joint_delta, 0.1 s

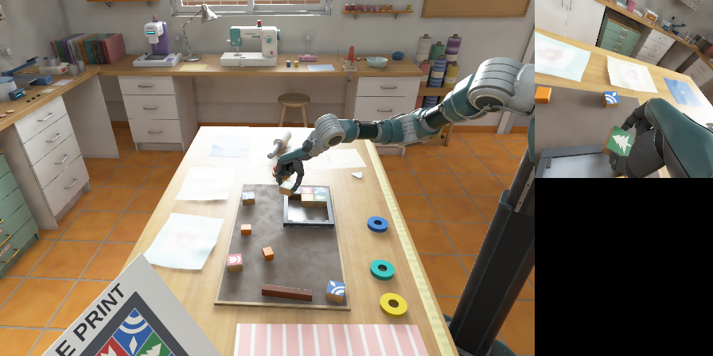R joints -37 34 53 112 23 -78 63, 244 -618 90, 18 2 -98, 9 -100 0, 22, tips 16 22 124, 15 71 126, 6 45 63, -10 43 56, -22 42 51. Torso joints 778. Base. Camera 1010 -97 702, -66 -52 -54, -61 79 -2

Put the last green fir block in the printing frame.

R535503465513430419599485t501515497i502485497m500499501r500500500l500500500 B500500500
